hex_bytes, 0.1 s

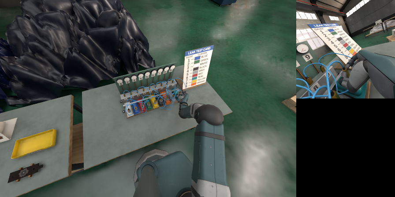R 286 761 506, -40 37 84, 88 -9 46, 3, tips 19 33 107, 19 58 106, 7 45 62. Base. Head 70 60. Camera 1643, 0 87 50, 100 0 0

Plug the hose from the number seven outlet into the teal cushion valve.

7ED7FF80B80080C7FBFFF800800800800800800800800800800800800800800
